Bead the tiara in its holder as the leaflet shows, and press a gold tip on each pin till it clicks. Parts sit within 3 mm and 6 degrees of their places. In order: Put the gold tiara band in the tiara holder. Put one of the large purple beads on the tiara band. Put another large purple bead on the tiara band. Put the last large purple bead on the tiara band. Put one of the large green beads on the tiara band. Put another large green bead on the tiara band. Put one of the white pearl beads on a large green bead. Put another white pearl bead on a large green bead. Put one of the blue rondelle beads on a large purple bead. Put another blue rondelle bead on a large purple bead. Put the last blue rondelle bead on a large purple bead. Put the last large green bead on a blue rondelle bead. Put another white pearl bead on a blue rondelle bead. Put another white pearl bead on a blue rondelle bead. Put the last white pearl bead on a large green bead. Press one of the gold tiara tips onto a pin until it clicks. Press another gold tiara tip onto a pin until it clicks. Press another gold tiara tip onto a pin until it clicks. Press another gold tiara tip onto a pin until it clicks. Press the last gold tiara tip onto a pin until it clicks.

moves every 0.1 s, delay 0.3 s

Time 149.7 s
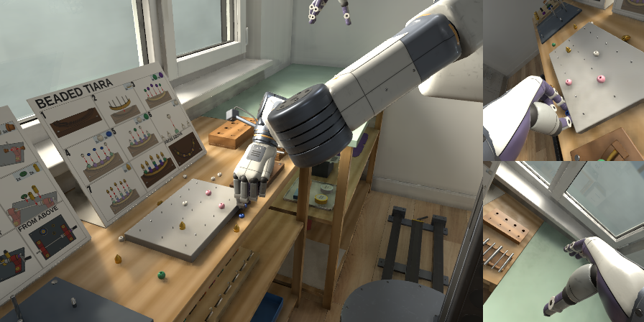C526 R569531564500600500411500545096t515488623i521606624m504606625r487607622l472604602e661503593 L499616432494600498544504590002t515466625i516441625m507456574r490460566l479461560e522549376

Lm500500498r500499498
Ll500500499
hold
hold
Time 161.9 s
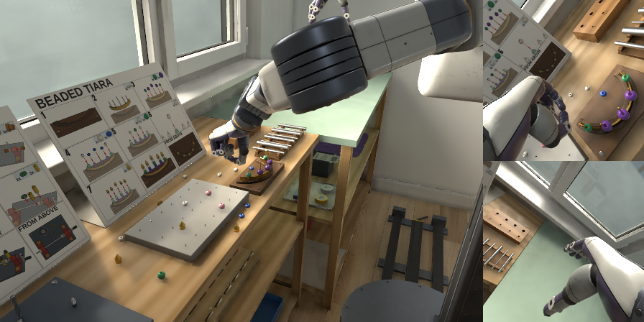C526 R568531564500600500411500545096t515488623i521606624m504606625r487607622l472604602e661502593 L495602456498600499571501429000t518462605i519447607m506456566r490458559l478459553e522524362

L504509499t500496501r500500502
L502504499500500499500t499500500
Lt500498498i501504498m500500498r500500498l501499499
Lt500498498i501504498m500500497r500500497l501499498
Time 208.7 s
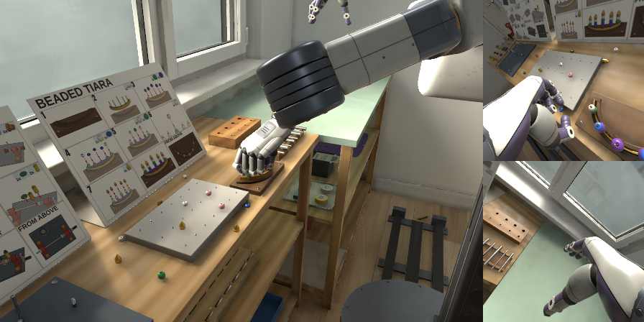C526 R568531564500600500411500545096t515488623i521606624m504606625r487607622l472604602e661503593 L505605441495600508583500556009t517471606i518436608m506457574r490460566l479461560e518534373

L497504491500481500500e498503507
L498504492500481500500e498504507
L497506491499483500500
L496512487500487500500
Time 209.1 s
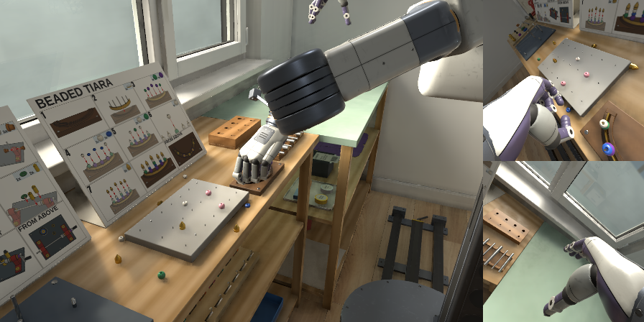C526 R568531564500600500411500545096t515488623i521606624m504606625r487607622l472604602e661503593 L503606437494600506567500574009t517471606i518436608m506457574r490460566l479461560e518536374

L495517487500493500500
L496519490500497500500
L498515495
hold
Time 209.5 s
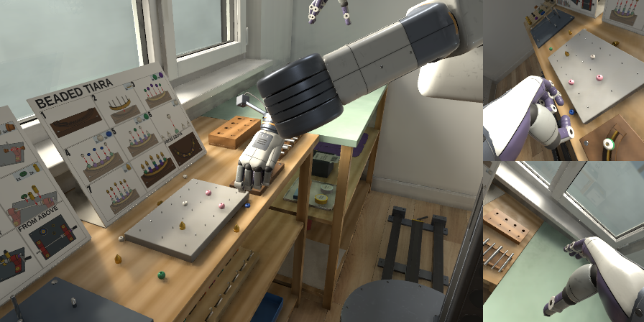C526 R568531564500600500411500545096t515488623i521606624m504606625r487607622l472604602e661503593 L502610433492600505551500586009t517471606i518436608m506457574r490460566l479461560e518538375

L500502500
hold
hold
L500506500
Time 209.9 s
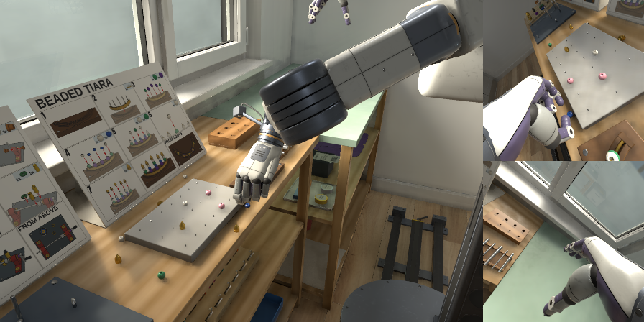C526 R568531564500600500411500545096t515488623i521606624m504606625r487607622l472604602e661503593 L501614431492600504550500587009t517471606i518436608m506457574r490460566l479461560e519540374

L500513500
L500517500
L500515500
L500510500
hold
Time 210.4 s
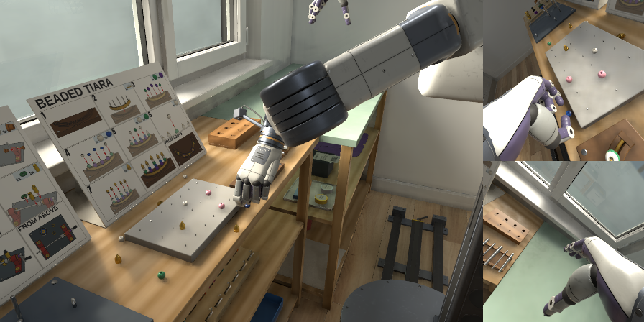C526 R568531564500600500411500545096t515488623i521606624m504606625r487607622l472604602e661503593 L501618431492600504550500587009t517471606i518436608m506457574r490460566l479461560e519541375

hold
Lt500495500i500504500
hold
Li500504500
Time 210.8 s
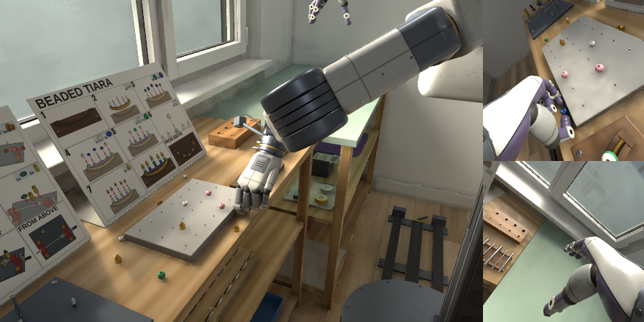C526 R569531564500600500411500545096t515488623i521606624m504606625r487607622l472604602e661503593 L501621431492600505550500587009t517471606i518436607m506457574r490460566l479461560e520543375

Li500504500
Li500504500
Lt500499501i500504501
Lt500502500i500500501
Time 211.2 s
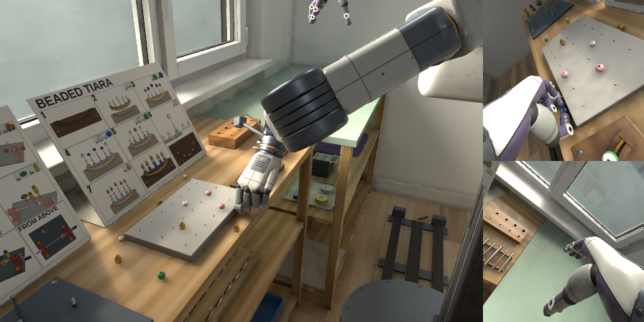C526 R568531564500600500411500545096t515488623i521606624m504606625r487607622l472604602e661503593 L501621431492600505550500587003t518466606i518439607m506457574r490460566l479461560e520543375

Lt500499499i500501499m500500499r500500499l500500499
Lt501498498i501502498m500500497r500500497l500500497
Ll501500497
Lt500497499i500503499m500500497r500500497
Lm500500497r500500497l501499498
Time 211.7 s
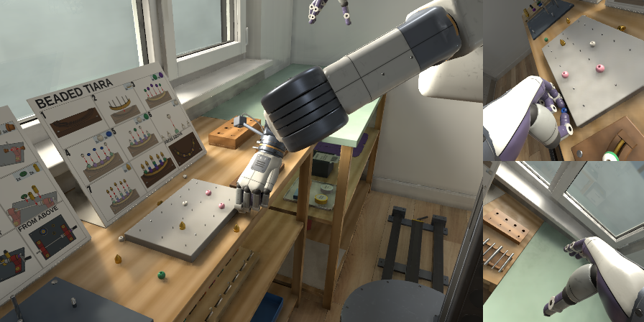C526 R569531564500600500411500545096t515488623i521606624m504606625r487607622l472604602e661503593 L501621431492600505550500587002t517466606i518442607m506457573r490460566l479461559e520543375

Lm500500497l500500498
Li500503499m500500497r500500497l500500498
L500499500m500500497r500500497l500500498
L500497500t500497499m500500497l500499498
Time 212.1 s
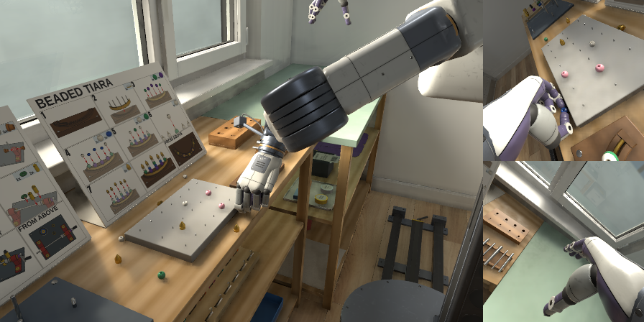C526 R568531564500600500411500545096t515488623i521606624m504606625r487607622l472604602e661503593 L501621431492600505550500587001t518465606i518442607m506457569r490460562l479460556e520543375

L500495500
L500494500m500499498r500499499l500499499
L500495500
hold
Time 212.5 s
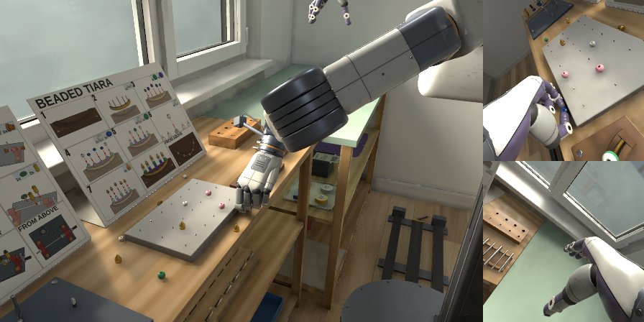C526 R568531564500600500411500545096t515488623i521606624m504606625r487607622l472604602e661503593 L501620431492600505550500587000t518465606i519443607m506457566r490460559l479460553e520542375

Li500503499r499499499
hold
hold
L500493501e498494500
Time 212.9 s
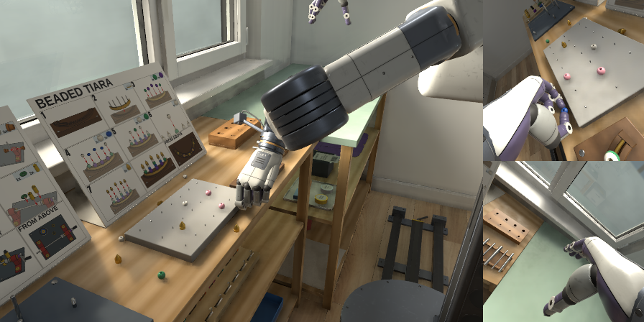C526 R568531564500600500411500545096t515488623i521606624m504606625r487607622l472604602e661503593 L501619431492600504550500587001t517465606i518443607m506456564r490459558l478459553e520542375

L500485502e497491500
L502478506
L504478510500501500500
L504482511500505500500
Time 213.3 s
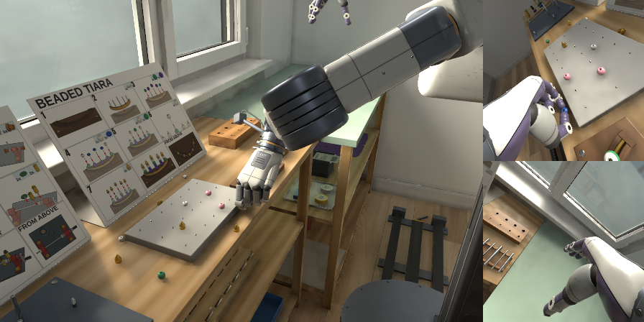C526 R568531564500600500411500545096t515488623i521606624m504606625r487607622l472604602e661502593 L501617431492600505550500587001t517465606i518443608m506456564r490458557l478459552e519540375

L503489508500511500500
L503495505500516500500
L502496504500518500500
L502496505500519500500
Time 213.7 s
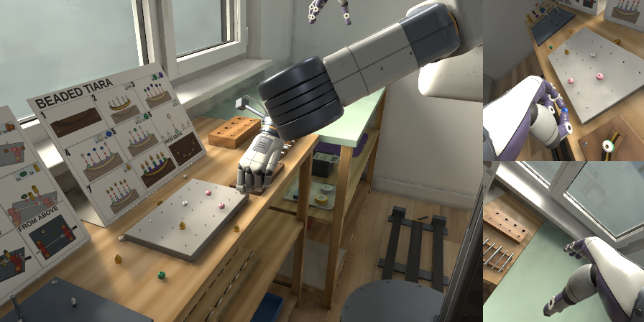C526 R568531564500600500411500545096t515488623i521606624m504606625r487607622l472604602e661503593 L502609435492600505553500585001t517465606i518443608m506456564r490458557l478459552e518538375

L502495506500520500500e501490492
L502495507500520500500e501490492
L502495507500520500500e501489492
L503495508500520500500e502492492
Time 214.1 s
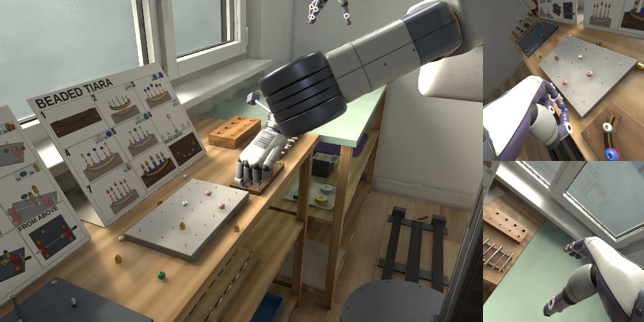C526 R568531564500600500411500545096t515488623i521606624m504606625r487607622l472604602e661503593 L503608437494600506572500569001t517465606i518443608m506456564r490458557l478459552e519535372

L503494509500520500500
L504494509500520500500
L504494510501520500500
L504494511501520500500
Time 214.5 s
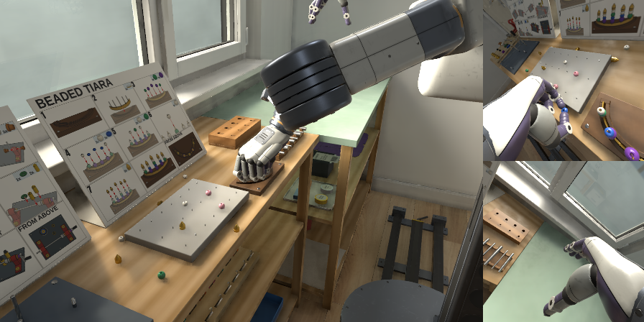C526 R568531564500600500411500545096t515488623i521606624m504606625r487607622l472604602e661503593 L504606440496600508588500548001t517465606i518443608m506456564r490458557l478459552e519532369

L504494510500520500500
L504494510500520500500
L504494510500520500500
L503494511501520500500e503489492
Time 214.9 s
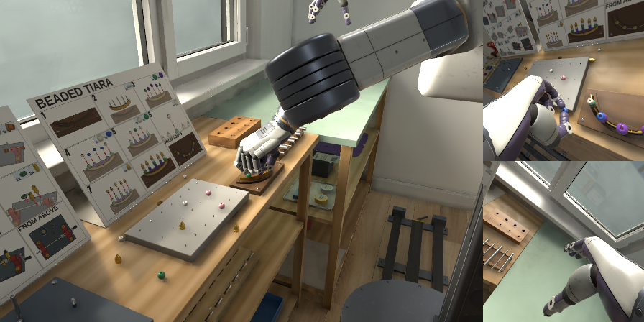C526 R568531564500600500411500545096t515488623i521606624m504606625r487607622l472604602e661503593 L505604443498600509597500526001t517465606i518443608m506456564r490458557l478459552e520530367

L504493511501521500500e504490492
L504494510500520500500e504492492
L504494510500520500500e504493493
L503494510501520500500
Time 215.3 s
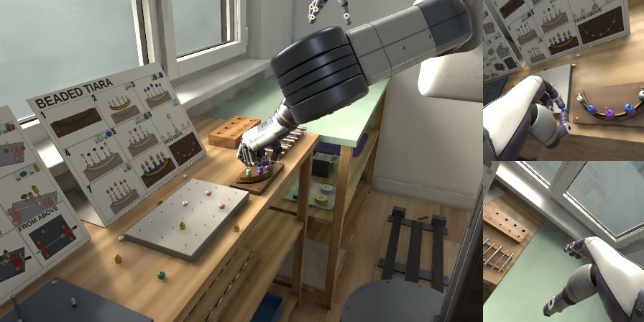C526 R568531564500600500411500545096t515488623i521606624m504606625r487607622l472604602e661502593 L507601448500600509600500495001t517465606i518443608m506456564r490458557l478459552e522526363

L503494510501520500500
L504494510500520500500
L503494511500520500500
L503494511500520500500i501504498r500499500
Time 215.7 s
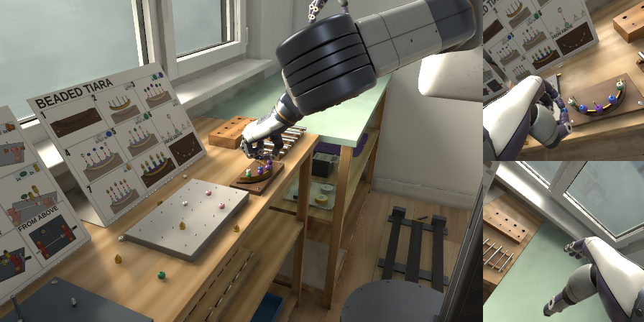C526 R568531564500600500411500545096t515488623i521606624m504606625r487607622l472604602e661503593 L509599452503600508595500469001t517465606i518443608m506456564r490458557l478459552e523524360

L504494511501520500500
L504494509501520500500
L503496508501520500500
L502497507500520500500
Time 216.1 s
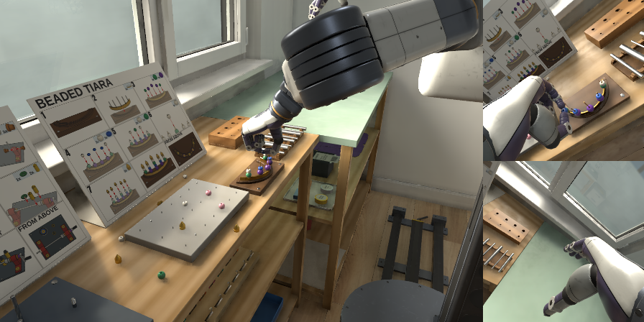C526 R568531564500600500411500545096t515488623i521606624m504606625r487607622l472604602e661503593 L510597455505600507585500447000t517465606i518443608m506456564r490458557l478459552e524522359

L502498506500520500500e498489501
L502498505500519500500
L501499505500518500500
L503500507500515500500
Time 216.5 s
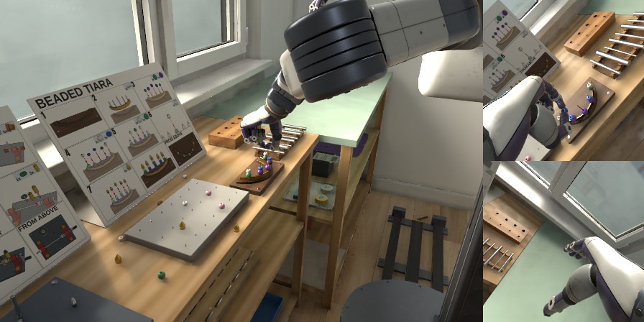C526 R568531564500600500411500545096t515488623i521606624m504606625r487607622l472604602e661503593 L511595459506600506568500427001t517465606i519443608m506456564r490458558l478459553e524520358

L503502510500511500500
L504508510
L503513508
L502511504
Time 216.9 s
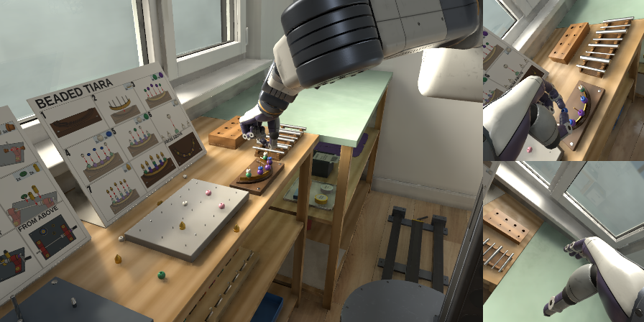C526 R568531564500600500411500545096t515488623i521606624m504606625r487607622l472604602e661503593 L512595461507600504549500413001t517465606i519443608m506456564r490458558l478459553e523516360

hold
L500501500
hold
hold
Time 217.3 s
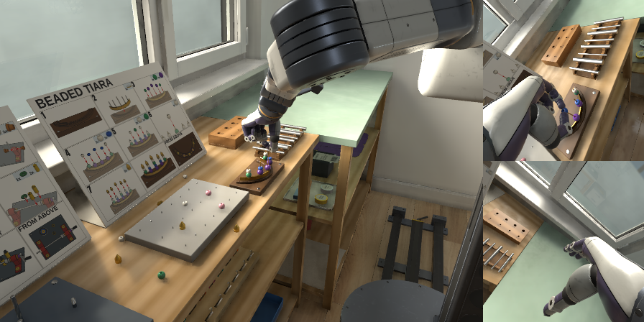C526 R568531564500600500411500545096t515488623i521606624m504606625r487607622l472604602e661503593 L513598464508600504544500410001t517465606i519443608m506456564r490458558l478459553e520518363

L499502500
L499505500
L500506500
L500506500
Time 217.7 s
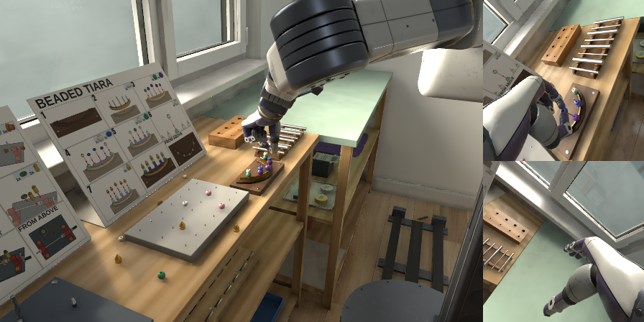C526 R568531564500600500411500545096t515488623i521606624m504606625r487607622l472604602e661503593 L513599464508600504544500410001t517465606i519443608m506456564r490458558l478459553e520518363

L500507500
L500510500
L500513500
L500516500
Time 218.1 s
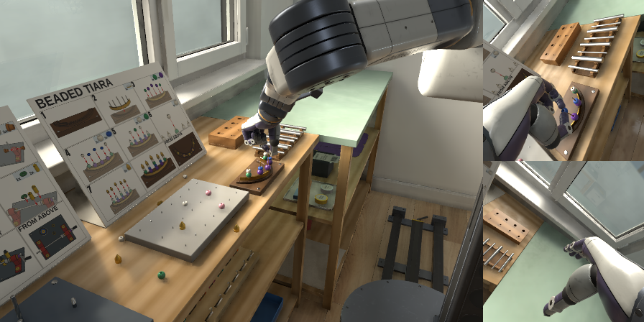C526 R568531564500600500411500545096t515488623i521606624m504606625r487607622l472604602e661503593 L513601464508600504544500410001t517465606i519443608m506456564r490458558l478459553e520519364

L500517500
L500515500t501497499i500503499
L500509500t500499500i500501500
L500504500500501500500t500501500i500499500
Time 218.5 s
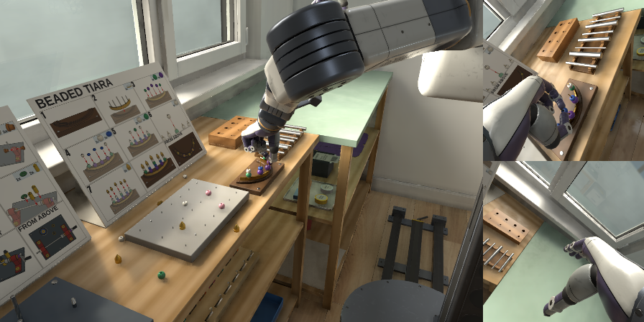C526 R568531564500600500411500545096t515488623i521606624m504606625r487607622l472604602e661503593 L513607464508600504544500410001t517465606i519443608m506456564r490458558l478459553e520522365

Lt500504501i500497499
Lt500506501i500495499
Lt500506500i499492500m500501504r500502503l500502502
Lt500503500i499494501m500501507r500502504l500501504
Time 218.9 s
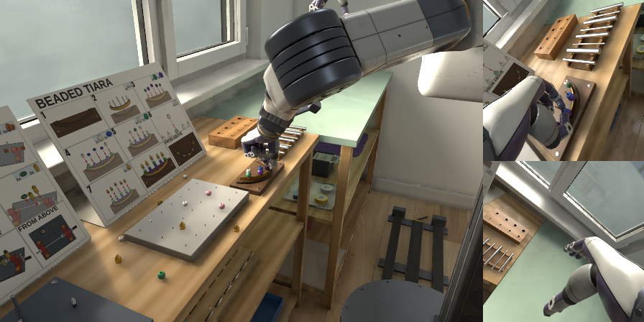C526 R568531564500600500411500545096t515488623i521606624m504606625r487607622l472604602e661503593 L513609464508600504544500410002t518466606i519442608m506456564r490458558l478459553e520524366

Lm500501507r500501503
Lm500500506r500500502l500500503
Lr500500502
Ll501500502
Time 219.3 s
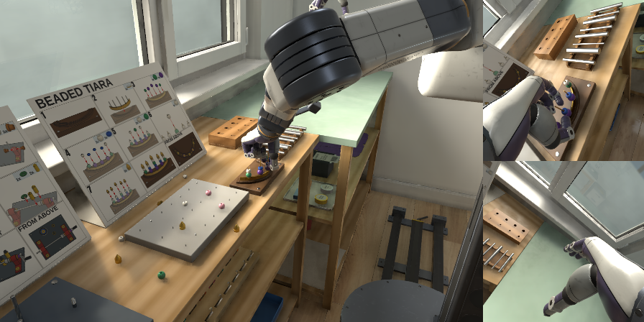C526 R568531564500600500411500545096t515488623i521606624m504606625r487607622l472604602e661503593 L513609464508600504544500410011t518471607i518435608m506457570r490459561l478460556e519524366

Lr500500502
Lr500500502
Lm500500501r500500502l500500501
L500496500r500500502
L500489500l500501501
L498479497
